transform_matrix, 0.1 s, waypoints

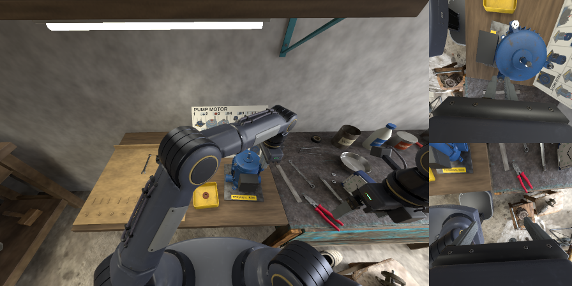R 173 -380 1172, 0 0 -100, 0 -100 0, 104. L 404 -214 1076, 0 0 -100, 100 7 0, 16. Base. Camera 51 -5 1575, 69 -2 -73, -3 -100 0
right matrix: 1.000 0.001 0.002 0.173 0.001 -1.000 -0.002 -0.380 0.002 0.002 -1.000 1.172; gripper: 0.104
left matrix: -0.071 0.997 -0.002 0.404 0.997 0.071 -0.003 -0.214 -0.003 -0.003 -1.000 1.076; gripper: 0.016
base: 0.000 0.000 0.000

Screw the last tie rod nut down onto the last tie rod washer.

right matrix: 1.000 0.001 0.002 0.173 0.001 -1.000 -0.002 -0.381 0.002 0.002 -1.000 1.171
left matrix: -0.066 0.998 -0.002 0.405 0.998 0.066 -0.003 -0.214 -0.003 -0.002 -1.000 1.076; gripper: 0.000
base: 0.000 0.001 0.000
